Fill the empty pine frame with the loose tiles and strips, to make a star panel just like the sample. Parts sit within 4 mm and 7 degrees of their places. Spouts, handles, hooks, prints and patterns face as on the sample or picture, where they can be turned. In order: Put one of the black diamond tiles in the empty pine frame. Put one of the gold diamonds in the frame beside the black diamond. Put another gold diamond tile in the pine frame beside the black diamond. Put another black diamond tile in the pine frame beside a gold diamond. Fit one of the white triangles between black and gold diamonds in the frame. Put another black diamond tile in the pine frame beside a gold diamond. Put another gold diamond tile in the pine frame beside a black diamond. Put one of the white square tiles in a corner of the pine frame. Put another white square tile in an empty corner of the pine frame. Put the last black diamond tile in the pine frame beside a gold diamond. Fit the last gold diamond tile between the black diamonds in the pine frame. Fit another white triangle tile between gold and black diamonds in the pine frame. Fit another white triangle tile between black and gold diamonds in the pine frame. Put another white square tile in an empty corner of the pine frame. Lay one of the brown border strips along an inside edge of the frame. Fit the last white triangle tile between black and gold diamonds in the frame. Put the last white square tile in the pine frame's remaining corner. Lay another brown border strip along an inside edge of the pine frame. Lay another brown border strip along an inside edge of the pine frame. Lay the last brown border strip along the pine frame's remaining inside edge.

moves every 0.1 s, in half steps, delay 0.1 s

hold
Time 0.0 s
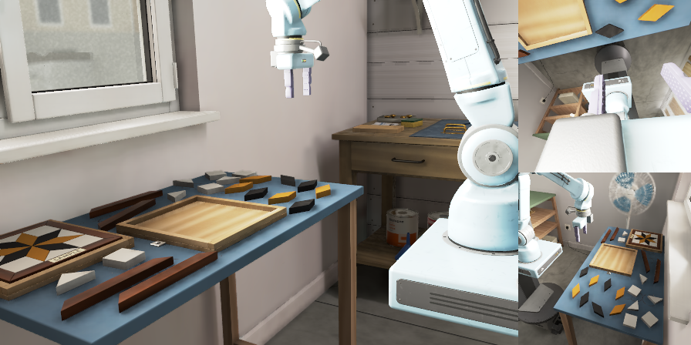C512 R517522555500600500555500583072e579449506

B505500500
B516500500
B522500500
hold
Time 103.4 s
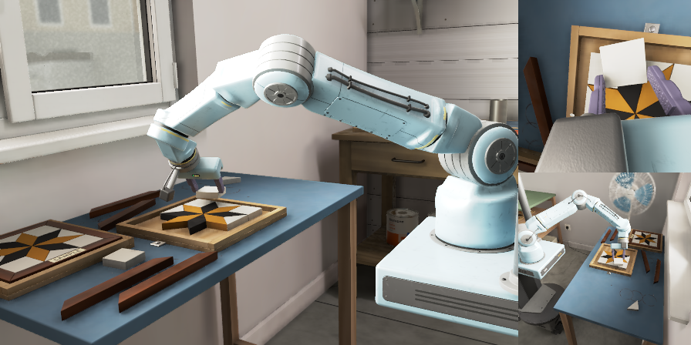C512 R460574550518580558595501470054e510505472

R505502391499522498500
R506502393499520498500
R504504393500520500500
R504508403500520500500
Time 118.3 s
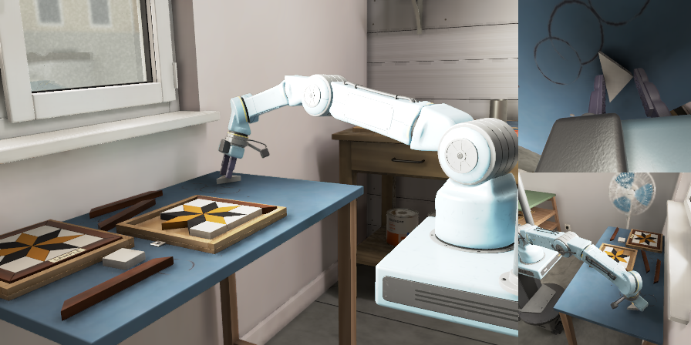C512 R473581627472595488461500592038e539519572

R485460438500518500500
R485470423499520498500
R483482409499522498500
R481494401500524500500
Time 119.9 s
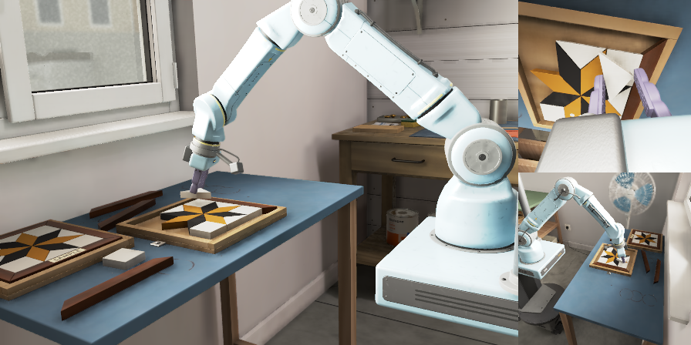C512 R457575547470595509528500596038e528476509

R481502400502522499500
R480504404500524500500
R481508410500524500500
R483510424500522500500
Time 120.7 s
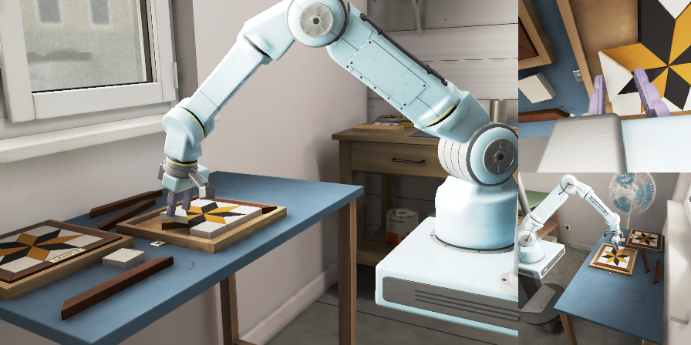C512 R450577515474595518555499583038e524481480

hold
hold
hold
R502510499
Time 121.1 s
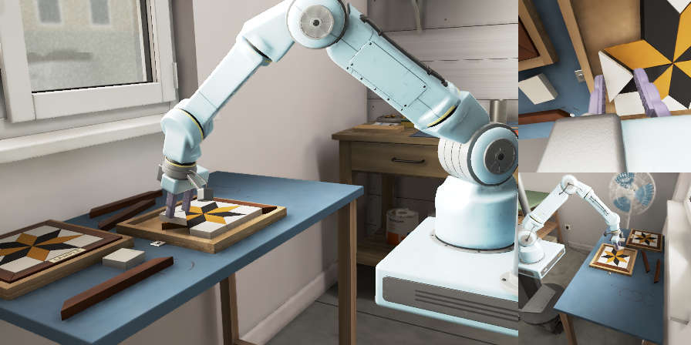C512 R450578515474595518556499583038e524481480

R502520501
R501520504
R501514504
R502510501
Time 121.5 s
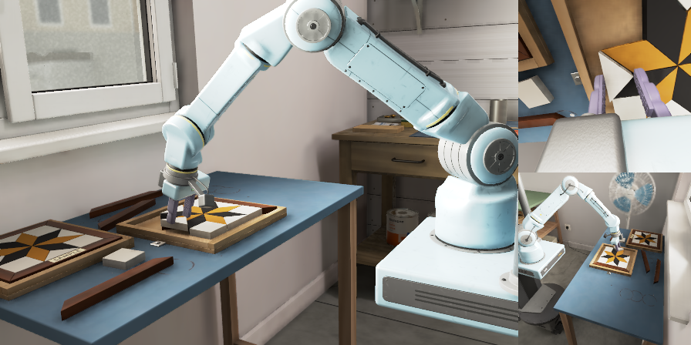C512 R450581516474595518556499583038e522483480

R502508499500500500510
R500504500500500500505
hold
hold
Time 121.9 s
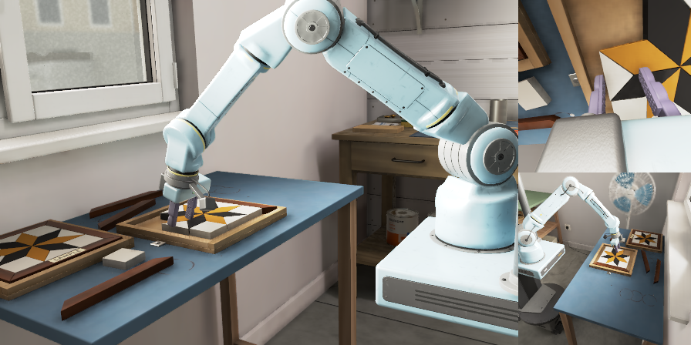C512 R451582516474595518556499583043e522483480

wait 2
R500492500
R498482499
R491476484497498497500
R483476467493496491523
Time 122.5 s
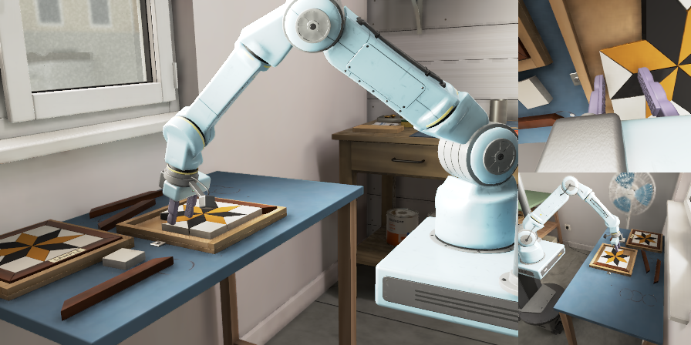C512 R450580515475595518556499583043e523482480

R471482446493494489500
R461488428492494488500
R456494415490494486500
R454500415490494486500
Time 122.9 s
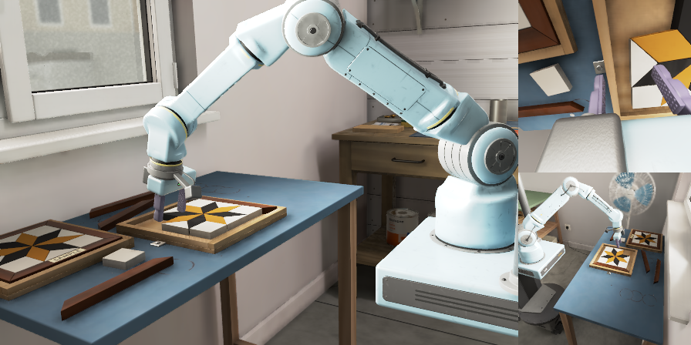C512 R443576502482598512552499585066e520488476

R454504415492494486500
R456508415492494486500
R460514424492494486500
R466520439492494488500
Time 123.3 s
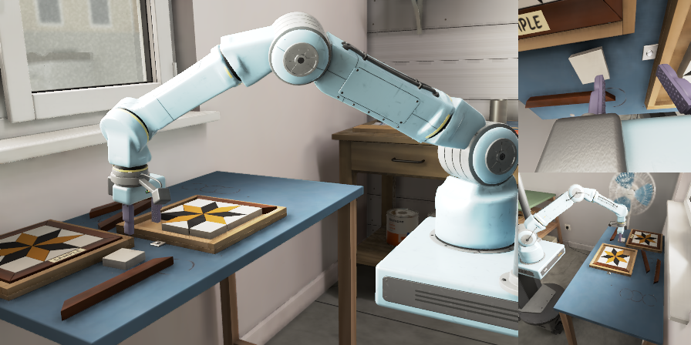C512 R433577483493600505548499587066e512501473

R476524457493494489500
R487520475494496493500
R495512489
hold
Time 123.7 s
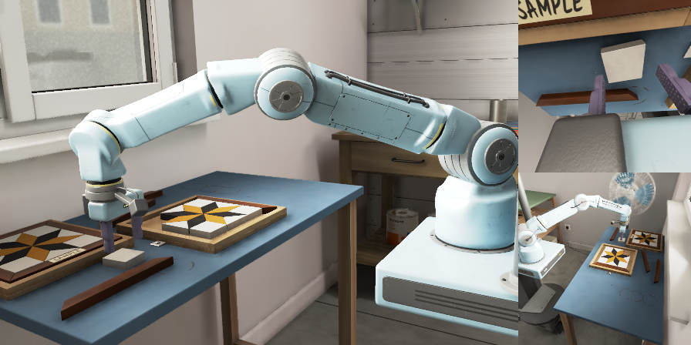C512 R429581475500600501545499589066e508511473

hold
hold
hold
R500510500
R500520500
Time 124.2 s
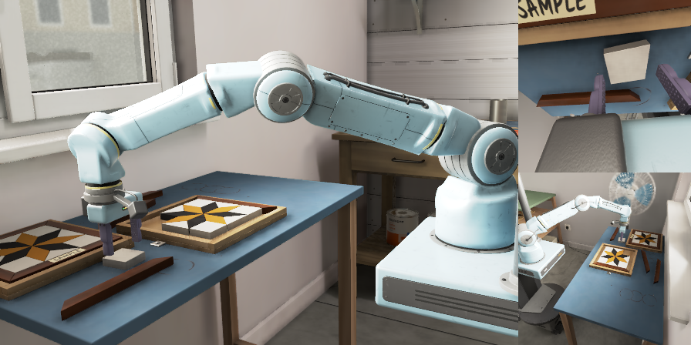C512 R429583475500600500545500589066e508511473

R500522500
R501516502500500500486
R503508503
R504504505
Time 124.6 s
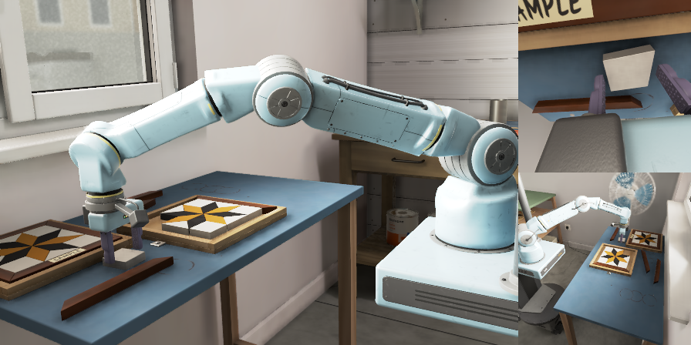C512 R429586475500600500545500589055e507512473

hold
hold
hold
R500500500500500500496
hold
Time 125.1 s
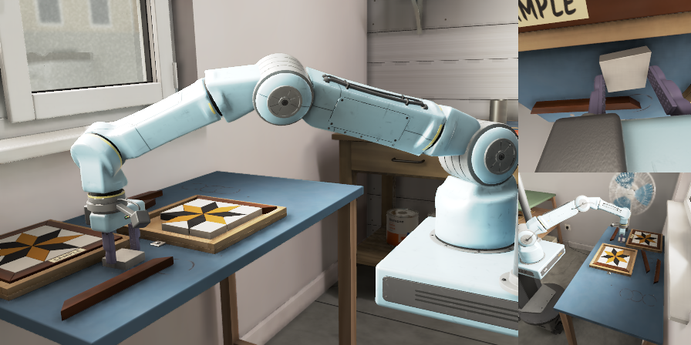C512 R429586476500600501545500589055e508512473

hold
R500492500
R500482500
R498468501
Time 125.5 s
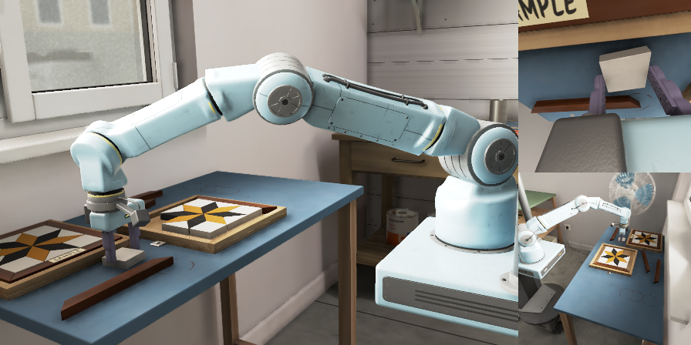C512 R429584476500600501545500589055e508511473

R499462502
R503464518500502500500
R507474540500504500500e507478511
R510482566500506500500
